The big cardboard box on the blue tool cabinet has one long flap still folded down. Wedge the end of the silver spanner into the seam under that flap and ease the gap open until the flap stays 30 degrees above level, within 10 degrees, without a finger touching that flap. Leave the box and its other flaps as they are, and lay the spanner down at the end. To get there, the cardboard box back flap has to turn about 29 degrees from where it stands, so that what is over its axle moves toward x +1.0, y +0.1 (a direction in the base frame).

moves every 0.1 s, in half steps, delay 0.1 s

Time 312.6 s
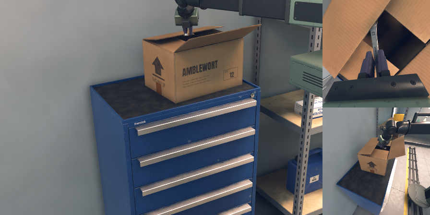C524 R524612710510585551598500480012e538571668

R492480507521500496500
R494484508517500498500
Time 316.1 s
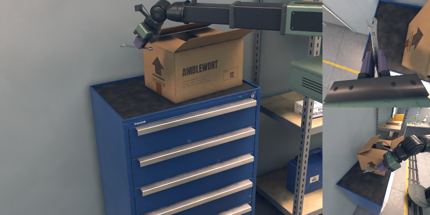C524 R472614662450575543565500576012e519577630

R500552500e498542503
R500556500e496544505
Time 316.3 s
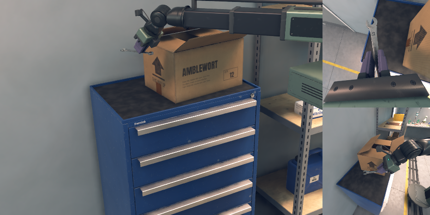C524 R472618662450575543565500576012e518580630

R500554500e498542503
R502552501e500542503
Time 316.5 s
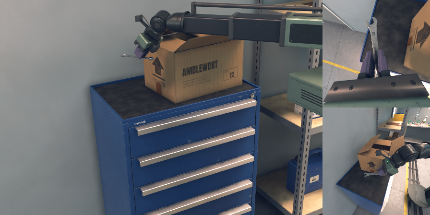C524 R472624662451576542565500576012e518587630

R500550500e502542501
R500552500e499542502
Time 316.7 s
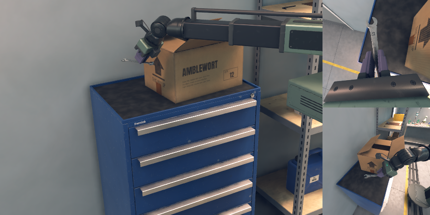C524 R472628662451576542565500576012e518590630

R500552500e499542502
R500552500e499544502
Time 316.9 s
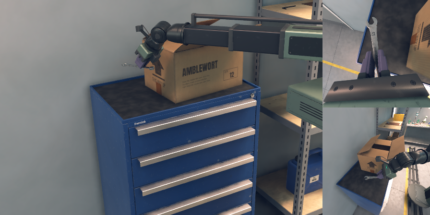C524 R472633662451576542565500576012e518595630

R501552498e500542500
R501552498e500542500
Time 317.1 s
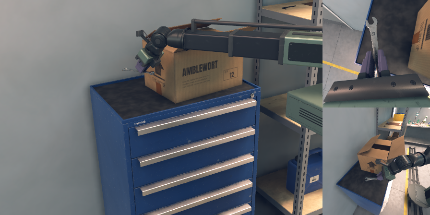C524 R472639662451576542565500576012e518602630

R500552500e499544502
R500552500e499544502
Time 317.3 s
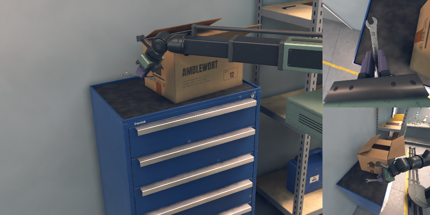C524 R472644662451576542565500576012e518607630

R500552500e499544502
R500552500e499544502
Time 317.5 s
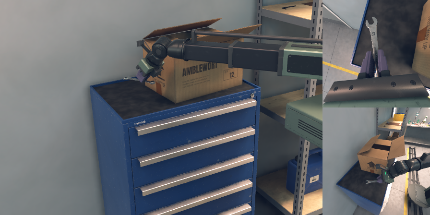C524 R472648662451576542565500576012e518610630

R500550500e500542500
R500552500e499544502
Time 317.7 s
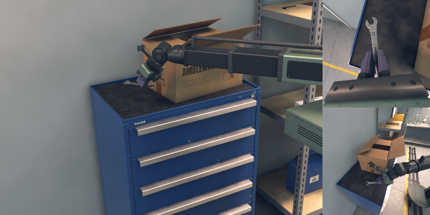C524 R472654662451576542565500576012e518617630

R500552500e499544502
R500552500e499542502
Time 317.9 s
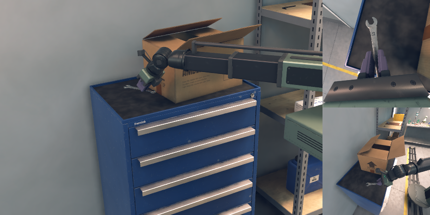C524 R472658662451576542565500576012e518620630

R500552500e500544500
R500550500e500542500
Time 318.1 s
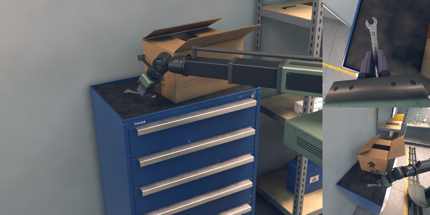C524 R472664662451576542565500576012e518627630

R500550500e500542500
R501550498e500542500
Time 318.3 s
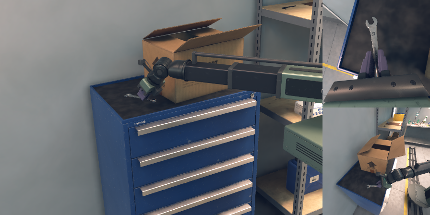C524 R472668662451576542565500576012e518630630

R500548500e503542500
R500540500e504542498
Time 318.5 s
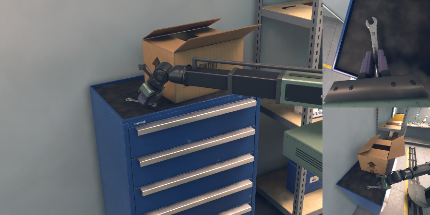C524 R472673662451576543565500576012e518635630

R500530500e504534498
R500518500e503518500
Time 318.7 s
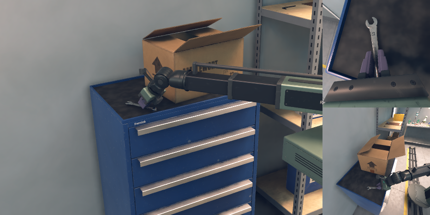C524 R472677662450575543565500576012e518640630

R500506500
hold
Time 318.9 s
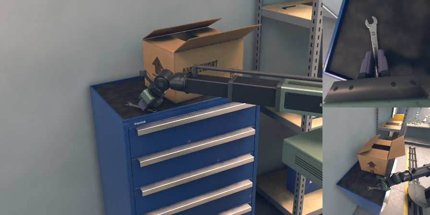C524 R472679662450575543565500576012e519642630

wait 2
R500500500500500500524
hold
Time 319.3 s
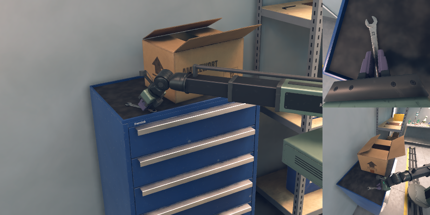C524 R472679662450575543565500576012e519642630

hold
hold
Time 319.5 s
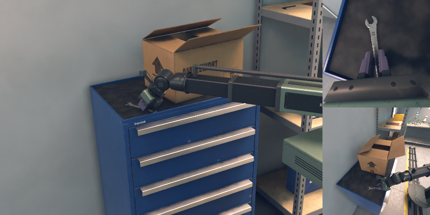C524 R472679662450575543565500576022e519642630

hold
hold
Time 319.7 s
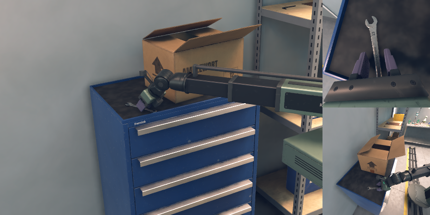C524 R472679662450575543565500576036e519642630

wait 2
R500498500
R500488500e500488500
R500472500e500472500
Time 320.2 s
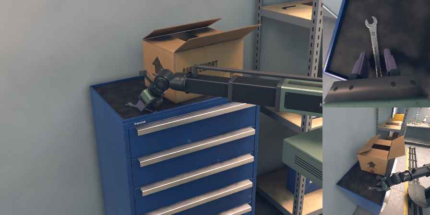C524 R472678662450575543565500576036e519642630

R500456500e503460500
R500446500e504456498
